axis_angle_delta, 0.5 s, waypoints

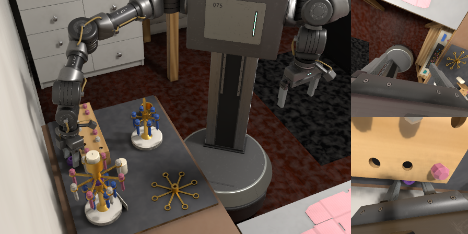R 625 -482 40, 11 -8 -99, 54 84 0, 50. L 420 249 312, 0 0 -100, 67 -74 0, 110. Base. Camera 1465 125 1116, -72 -19 -67, -25 97 0

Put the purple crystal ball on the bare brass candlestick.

right position: 0.0 0.0 -0.9; rotation: -0.01 -0.93 0.36 0.1; gripper: 2.8
left position: 0.0 0.0 0.0; rotation: 0.80 -0.26 -0.54 0.4
base: 0.0 0.0 0.0
